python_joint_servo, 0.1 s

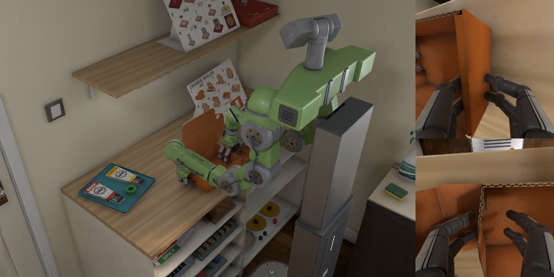R joints -10 -20 54 66 138 121 60, 459 -130 38, 5 0 -100, 3 100 0, 54, tips 18 -23 147, 18 47 147, -18 44 146, -18 -23 144. L joints 2 -6 40 62 163 121 48, 494 113 31, 0 -40 -92, 4 92 -40, 3, tips 18 5 140, 18 -14 144, -18 -14 144, -18 7 140. Torso joints 807. Base. Camera -556 1216 1357, 53 -62 -58, -76 -65 0
right.servo_j([-0.179, -0.343, 0.945, 1.158, 2.407, 2.118, 1.047])
right.gripper.move(0.054)
right.move_thumb(0.018, -0.023, 0.147)
right.move_index(0.018, 0.047, 0.147)
right.move_middle(-0.018, 0.044, 0.146)
right.move_ring(-0.018, -0.023, 0.144)
left.servo_j([0.038, -0.099, 0.706, 1.089, 2.836, 2.104, 0.830])
left.gripper.move(0.003)
left.move_thumb(0.018, 0.005, 0.140)
left.move_index(0.018, -0.014, 0.144)
left.move_middle(-0.018, -0.014, 0.144)
left.move_ring(-0.018, 0.007, 0.140)
torso.move(0.807)
base.move(0.000, 0.000, 0.000)

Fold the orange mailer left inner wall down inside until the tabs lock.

right.servo_j([-0.177, -0.336, 0.943, 1.151, 2.407, 2.119, 1.045])
right.gripper.move(0.056)
right.move_thumb(0.018, -0.024, 0.147)
right.move_index(0.018, 0.049, 0.147)
right.move_middle(-0.018, 0.048, 0.146)
right.move_ring(-0.018, -0.024, 0.147)
left.servo_j([0.034, -0.079, 0.680, 1.064, 2.854, 2.078, 0.836])
left.gripper.move(0.000)
left.move_thumb(0.019, -0.006, 0.135)
left.move_index(0.018, 0.014, 0.128)
left.move_middle(-0.018, 0.013, 0.128)
left.move_ring(-0.018, -0.017, 0.128)
torso.move(0.806)
